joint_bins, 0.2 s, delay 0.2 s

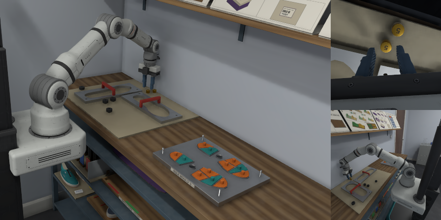R joints -20 55 64 0 61 0, 706 237 49, 0 0 -100, 35 -94 0, 36. Torso joints 508. Base. Camera -442 -1271 763, 59 69 -41, 78 -62 9

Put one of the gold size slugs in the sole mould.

128 130 127 128 127 128 84 128 128 128 128
